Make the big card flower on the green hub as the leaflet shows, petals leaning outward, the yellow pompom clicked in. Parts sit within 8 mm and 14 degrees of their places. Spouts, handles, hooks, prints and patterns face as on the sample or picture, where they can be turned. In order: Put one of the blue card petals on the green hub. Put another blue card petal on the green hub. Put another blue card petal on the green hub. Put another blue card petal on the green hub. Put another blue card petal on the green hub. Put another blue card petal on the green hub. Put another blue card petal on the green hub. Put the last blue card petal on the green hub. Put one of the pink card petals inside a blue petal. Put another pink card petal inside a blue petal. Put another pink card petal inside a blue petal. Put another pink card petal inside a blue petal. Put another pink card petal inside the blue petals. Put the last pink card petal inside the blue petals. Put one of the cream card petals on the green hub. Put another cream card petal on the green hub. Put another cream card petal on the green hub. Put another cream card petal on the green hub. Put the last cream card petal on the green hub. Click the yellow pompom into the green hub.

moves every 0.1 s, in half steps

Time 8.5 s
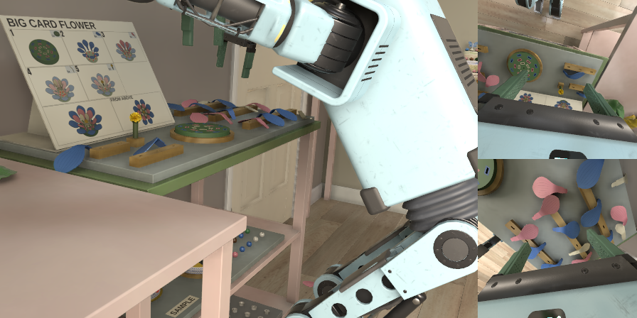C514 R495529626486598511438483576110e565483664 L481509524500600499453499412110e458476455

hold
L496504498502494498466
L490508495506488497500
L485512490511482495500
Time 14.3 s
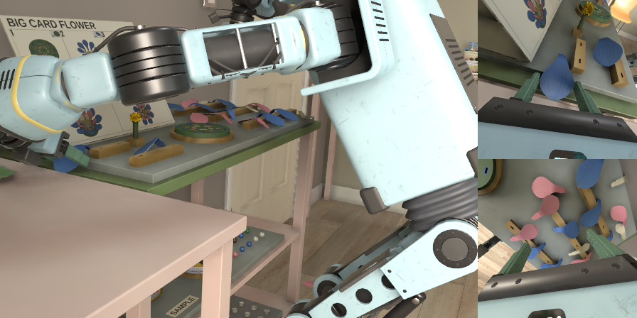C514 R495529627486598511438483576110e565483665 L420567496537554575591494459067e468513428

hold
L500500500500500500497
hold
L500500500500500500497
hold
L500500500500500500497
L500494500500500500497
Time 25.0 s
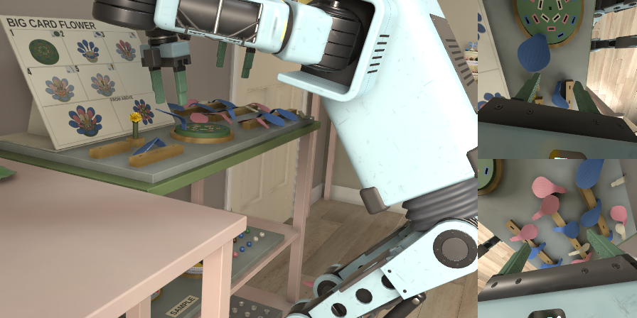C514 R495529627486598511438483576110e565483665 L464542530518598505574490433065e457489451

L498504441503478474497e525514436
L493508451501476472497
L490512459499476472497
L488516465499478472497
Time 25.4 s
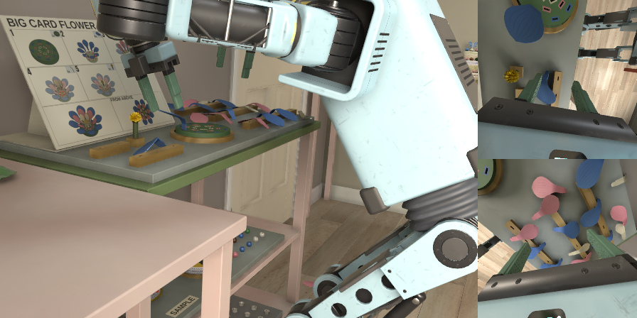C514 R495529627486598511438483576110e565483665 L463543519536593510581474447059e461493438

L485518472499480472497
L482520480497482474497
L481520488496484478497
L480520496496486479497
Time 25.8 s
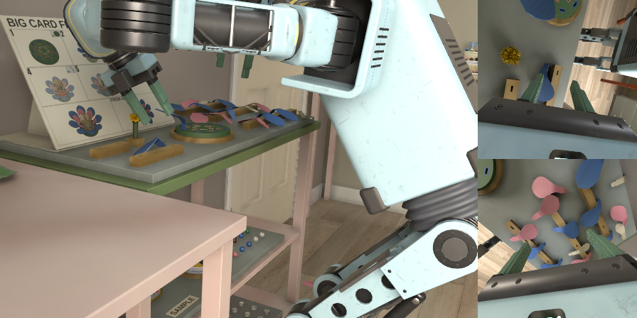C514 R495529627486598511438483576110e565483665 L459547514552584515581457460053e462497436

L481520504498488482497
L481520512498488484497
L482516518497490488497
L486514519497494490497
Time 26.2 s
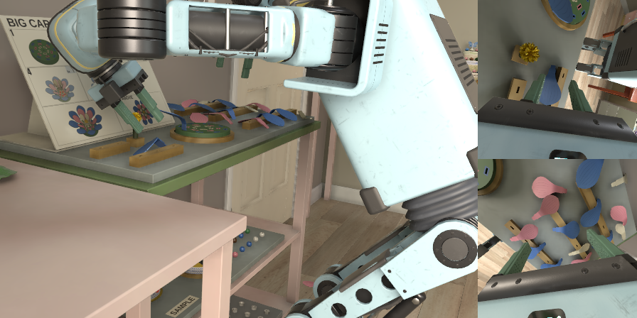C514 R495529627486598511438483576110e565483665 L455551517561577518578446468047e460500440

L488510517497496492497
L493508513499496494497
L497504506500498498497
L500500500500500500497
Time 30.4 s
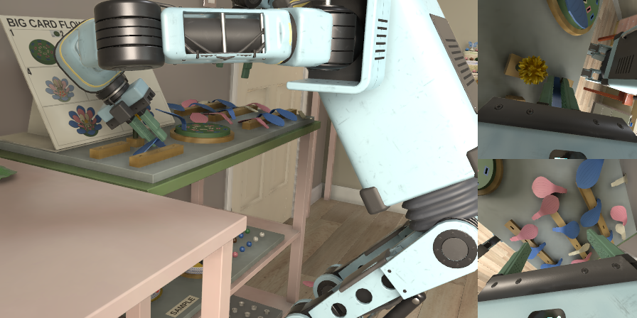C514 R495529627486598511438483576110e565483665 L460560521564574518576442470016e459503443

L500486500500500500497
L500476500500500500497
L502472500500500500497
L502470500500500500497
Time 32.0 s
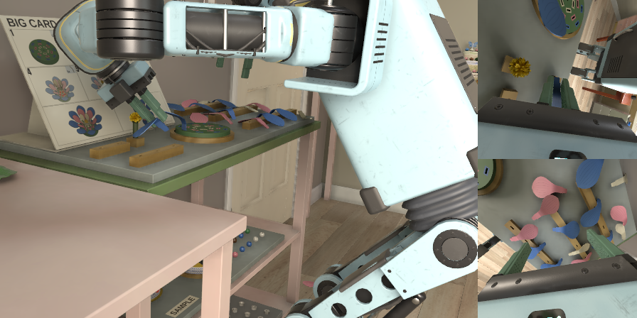C514 R495529627486598511438483576110e565483665 L460550521564575519576442471016e459500442

L505494509495500506497
L510486517493500511497
L517480528488500515497e492470521
L524478537484498518497
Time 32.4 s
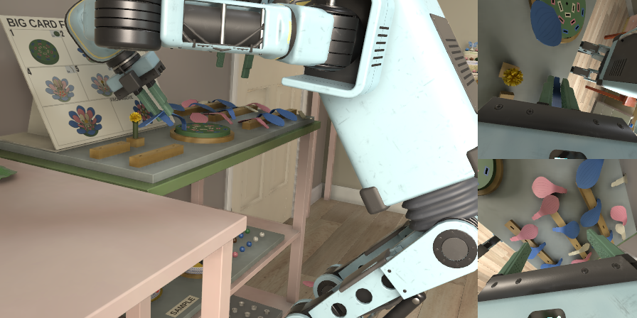C514 R495529627486598511438483576110e565483665 L463547525558580514580446474016e458497445

L528478543481498524497
L531480547481500526497
L533482550481500528497
L531486549479498530497
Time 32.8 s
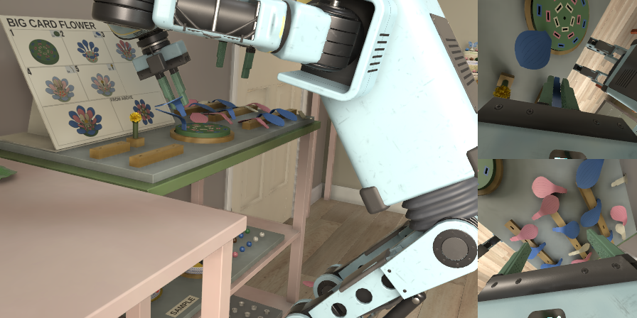C514 R495529627486598511438483576110e565483665 L470543536538592500591463482016e455489456

L529492547479498530497
L528496545481498528497
L526500543481498528497e503456585
L522506538483498526497
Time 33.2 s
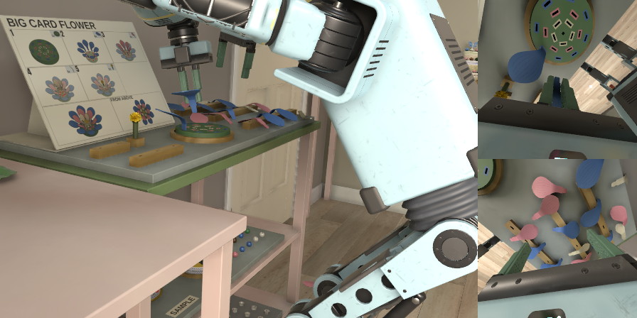C514 R495529627486598511438483576110e565483665 L476542545517598487597481487016e454480475

L519512532485498525497
L515516526486498523500
L510522517486498519497
L507526513490500515497
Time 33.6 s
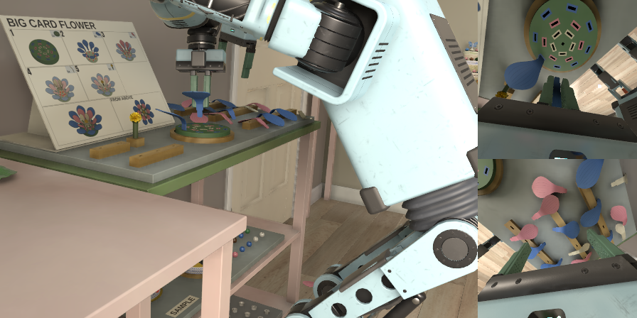C514 R495529627486598511438483576110e565483665 L479546550501597476599496490016e456475490

L503528506493500511497
L500530502495500508500
L498526500
L500520500
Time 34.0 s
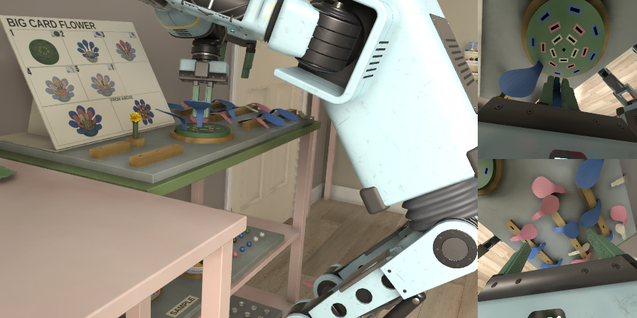C514 R495529627486598511438483576110e565483665 L479552551497596474599501490016e457477495

L500512500
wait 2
L500500500500500500497
L500500500500500500497
L500500500500500500497
L500500500500500500497
L500500500500500500497
L500500500500500500497
L500500500500500500497
L500500500500500500497
L500502500500500500497
L500506500500500500497
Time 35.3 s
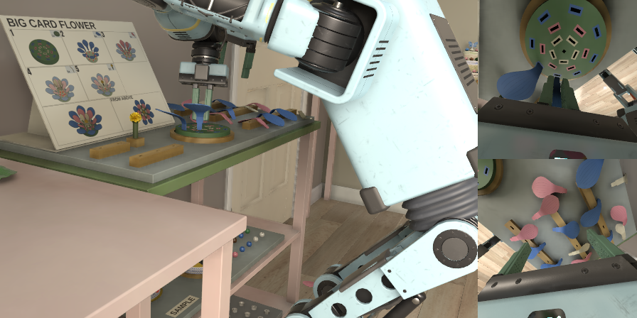C514 R495529627486598511438483576110e565483665 L479553551497597474599501490016e457478495

L500508500500500500497
L500506500
L500506500
L500508500500500500497
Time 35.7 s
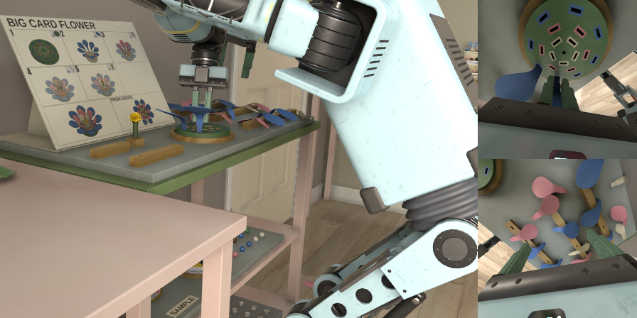C514 R495529627486598511438483576110e565483665 L479555551497597474599501490016e457479495

L500510500502500500497
L500510500
L500510500502500500497
L500512500502500498497
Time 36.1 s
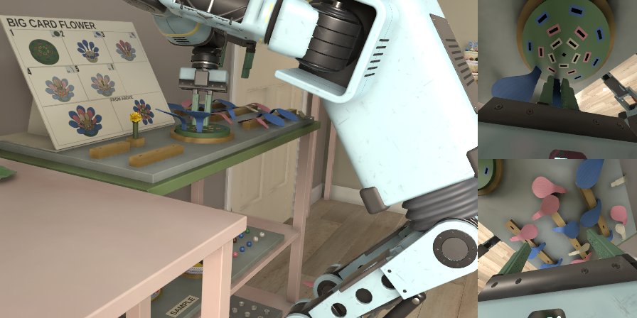C514 R495529627486598511438483576110e565483665 L479557551497597475599501490016e456480495

L500514500502500498497
L500514500500500500497
L500510500500500500497
L500506500500500500500
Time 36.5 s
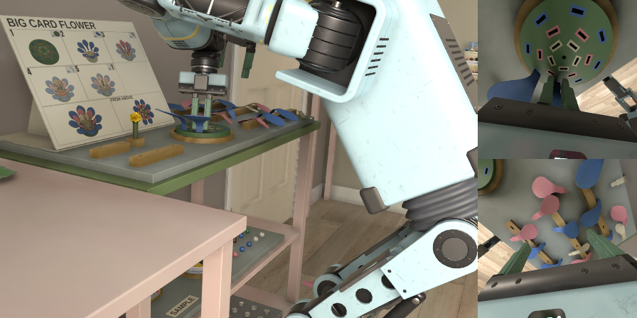C514 R495529627486598511438483576110e565483665 L479559551497597476599500490016e456481495

L500506500500500500497
L500506498500500500497
L500504498500500500497
L500504498500500500497
L500504500500500500497
L500502500500500500497e502496502
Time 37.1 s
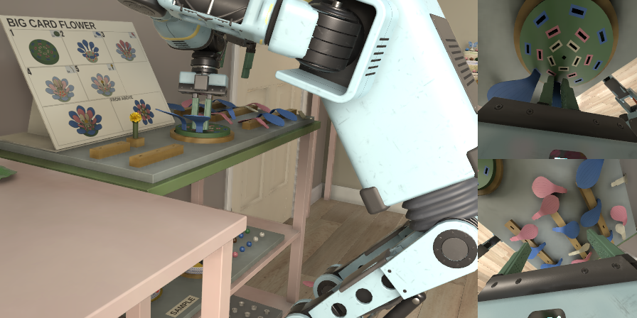C514 R495529627486598511438483576110e565483665 L479559551497597475599501490016e456481495

L500502498500500500497e502492500
L500502498502500500497
L500502500502500500497
R498502500500500500466 L500504500500500500509
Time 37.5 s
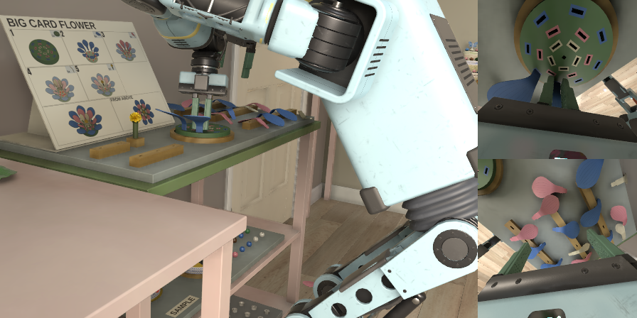C514 R495529627486598511438483576107e565483665 L479559551497597476599501490016e456480495

R492504501500506504500
R486508503499510508500 L500500500
R478512504499516512500 L500488502
R471514505499520514500 L500474504
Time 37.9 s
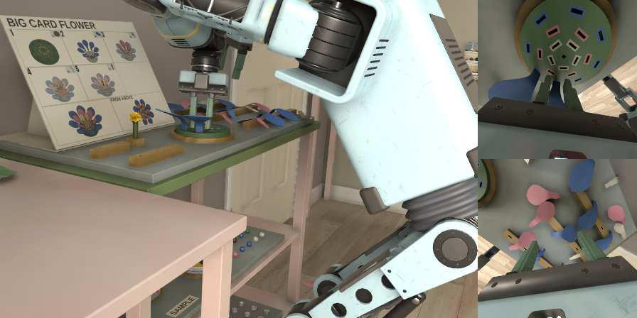C514 R491531627482598512445480581076e565485665 L479558551497597476599501490025e456480495

R465516505496522518500 L501458506
R461518506494526521500 L502444504500500500516
R459518506494528521500 L496430496502500500500
R459516506494528523500 L490420483506500499500
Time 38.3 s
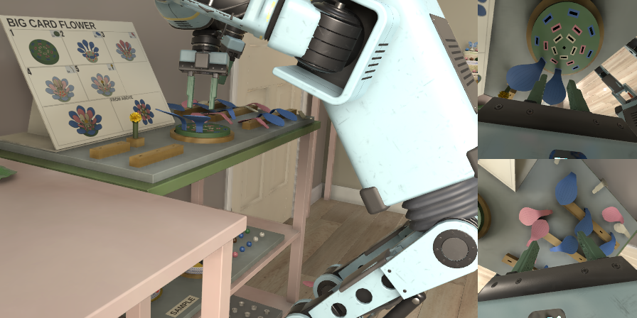C514 R482535629468594513467476591076e563488665 L478544551497597477599501490041e457474493

R459518506492526523500 L476428457510500497500
R461518506492526523500 L464442434512500497500e501478396
R461518504490526523500e496514500 L458458417512500499500e504490382
R461518504490526523500 L457468413510500499500e508504378
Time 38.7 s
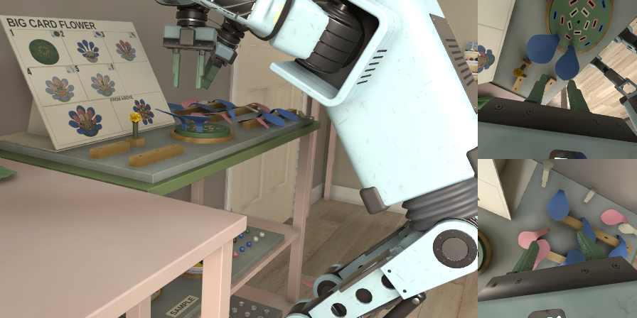C514 R473539630454588514490479597076e563492665 L470533536498599486599501490041e458470471

R463520506490524521500 L458476415510500497500e514516385
R463520506488524521500 L460480420510500497500e521518392
R465520505488522521500 L463484428508500499500e522524406
R467522505490518519500 L466486434506500499500e522526420
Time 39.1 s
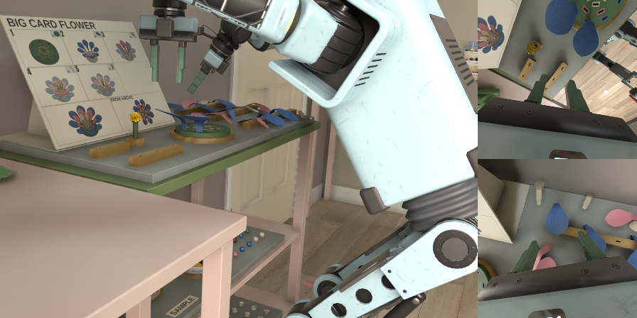C514 R465543631444581516510487599076e561497665 L462528519500600494599500490041e462474447

R471522505490516515500 L472488443506500499500e525518434
R474522503491514513500 L475490451506500501500
R478520502493512513500 L480490460504500500500
R483518504493510511500 L485490468504500498500
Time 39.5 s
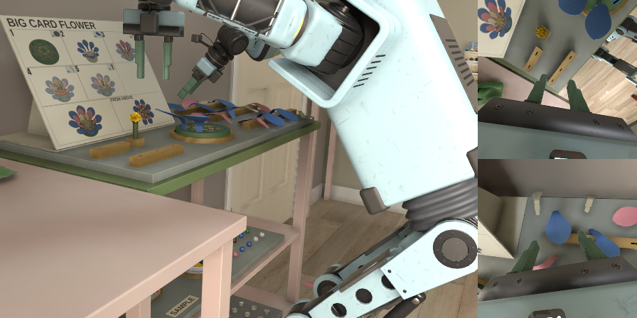C514 R460548632437576517521495598076e559502664 L457526509500600498599499490041e466478435

R488516503495506508500 L492492483
R492512503497506506500
R496508502
hold
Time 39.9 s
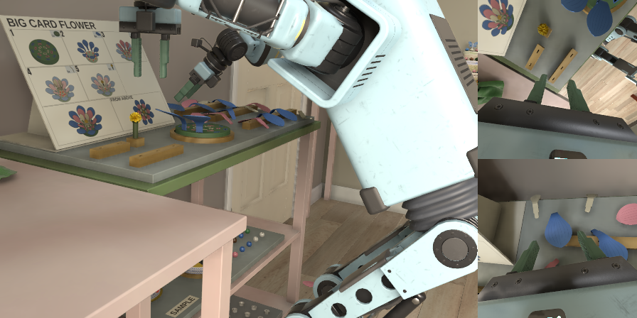C514 R458550633435574518524498597076e559505664 L456525508501600499599499490041e468479433

hold
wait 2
R490510503
R481520506
R479526508
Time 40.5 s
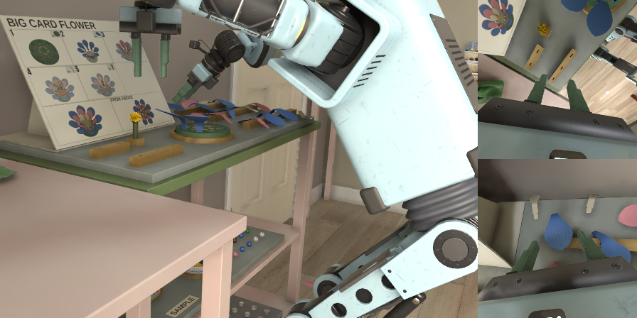C514 R456552633435574518524498597076e558506663 L456525508501600499599499490041e468479433

R479524506
R483518504
R487514505
R490512503
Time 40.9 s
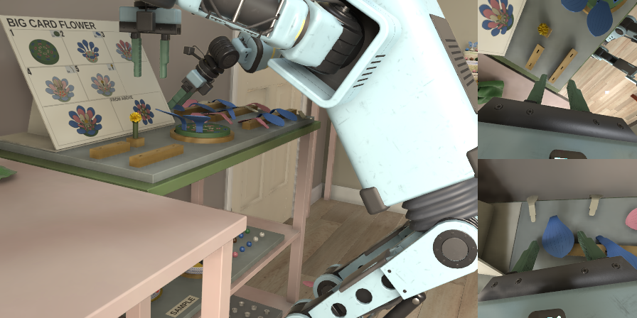C514 R453557634435574518524498597076e555508662 L456525508501600499599499490041e468479433

R492510501
hold
hold
R500500500500500500497
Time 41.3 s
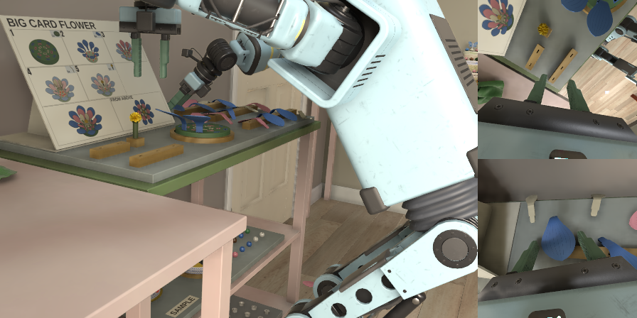C514 R451558635435574518524498597076e555509661 L456525508501600499599499490041e468479433

R500500500500500500497
R500500500500500500497
hold
R500500502500500500497
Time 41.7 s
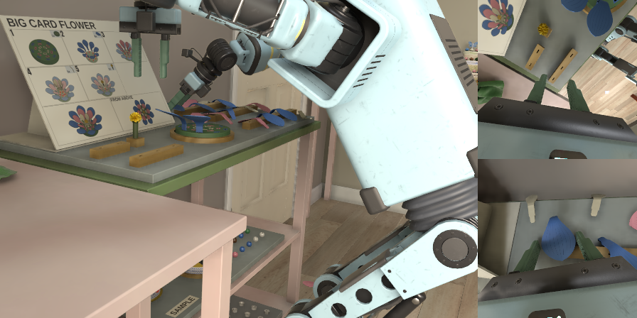C514 R451558634435574518524498597070e555509661 L456525508501600499599499490041e468479433

hold
R500500500500500500497
hold
R500500500500500500497
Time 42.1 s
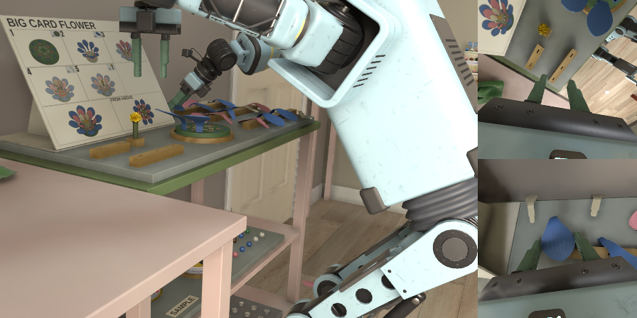C514 R451558635435574517524498597064e555509661 L456525508501600499599499490041e468479433

hold
R500500500500500500497
hold
R500498500500500500497
R500492500500500500497
R500486500500500500497e502486502
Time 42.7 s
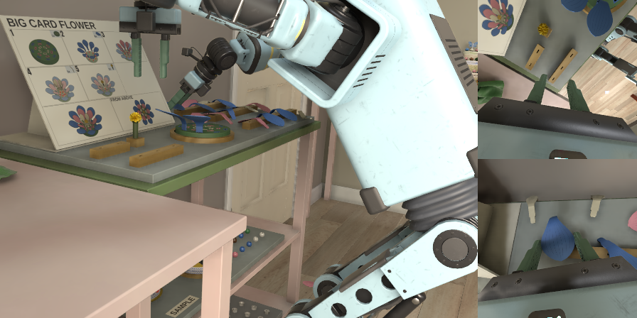C514 R451557635435574517524498597062e555509661 L456525508501600499599499490041e468479433

R500478500500500500497
R500472500500500500497
R500470500500500500497
R500472500500500500497
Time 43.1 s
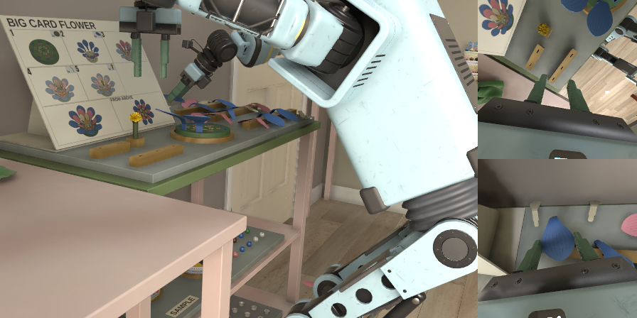C514 R452551635435574517524498597062e555505662 L456525508501600499599499490041e468479433

R500476500500500500497
R500480500500500500497
R500488498500500500497
R500496500500500500497
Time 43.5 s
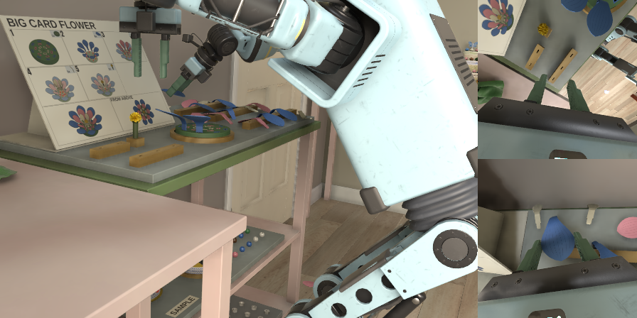C514 R452547635435574518524498597062e555504662 L456525508501600499599499490041e468479433

R500500500500500500497
R500500500500500500497
R500500500500500500497
R500500500500500500497
R500500500500500500497
R500500500500500500497
R500500498500498498497
R503494494502494496497
R507488489507490493497
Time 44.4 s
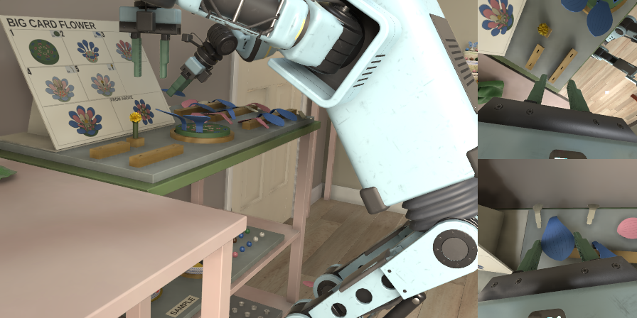C514 R452547634436575517523498597062e555503662 L456525508501600499599499490041e468479433

R512484481509484489497
R517480474512480485497e490472495
R521476468514476483500e492466495
R524474462514472483500e491468493 L500500500
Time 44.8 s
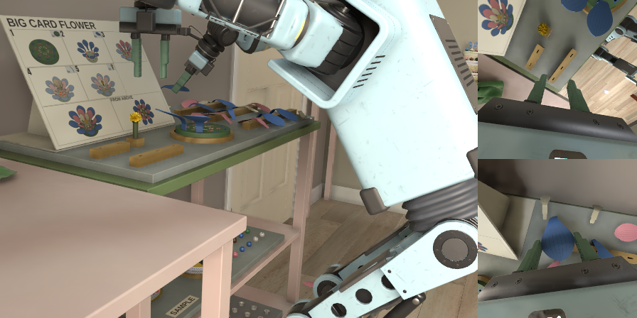C514 R455543629442580515507487599062e553498661 L456525508501600499599499490041e468479433

R524474458512470481500e489466491
R524478458512470481500
R524480458512470483500
R526482460512468483500
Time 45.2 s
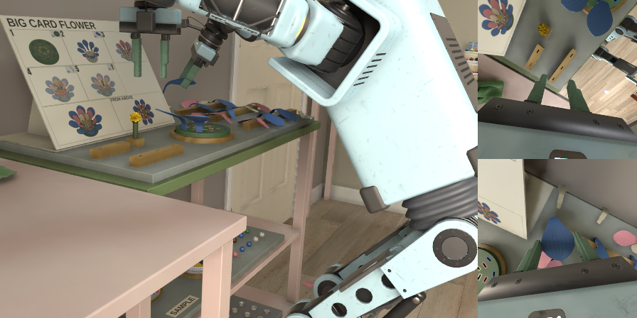C514 R461538620450586510482478596062e551491659 L456525508501600499599499490041e468479433

R526482460510468483500
R524484462510468483500
R522486464508466483500
R522486464508466483500
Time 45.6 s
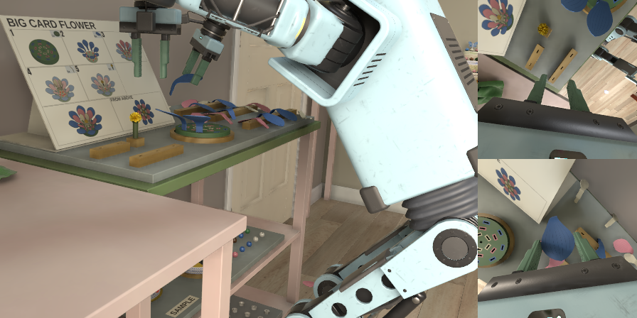C514 R466534611460592505456476586062e548487657 L456525508501600499599499490041e468479433

R524488464508466483500
R524490464506466484500
R522492466503466486500e487486487
R522494466503466486500
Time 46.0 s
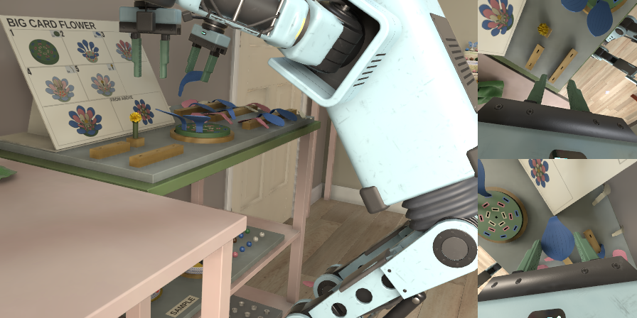C514 R471532604469595501435478573062e545485654 L456525508501600499599499490041e468479433

R524496466503466486500
R522496466501464486500
R521502468501464486500
R519504470499466486500
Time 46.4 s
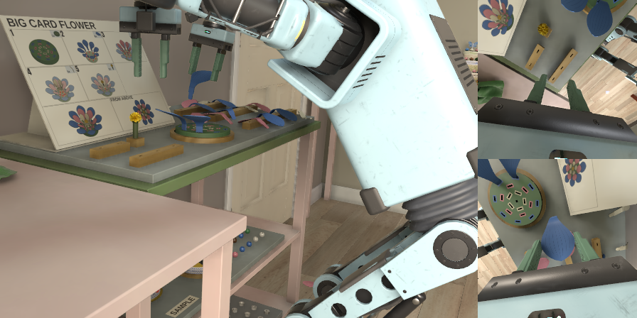C514 R475531597480598497416485552062e542484651 L456525508501600499599499490041e468479433

R519506470499466488500
R519512472497466490500
R516516478497470490500
R512518483497472492500e492508495
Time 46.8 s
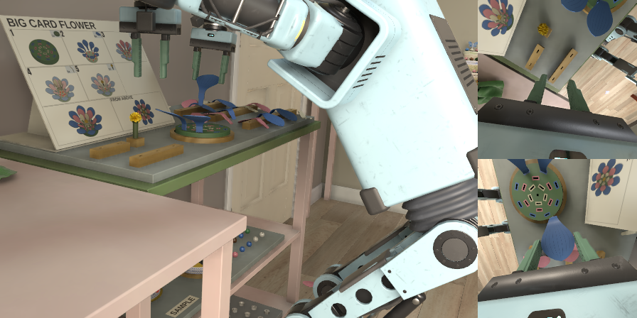C514 R480533591491599492404494529062e539487649 L456525508501600499599499490041e468479433

R507520489497476494497
R505522494497480494497
R502524496498486496497
R502524498498490498500
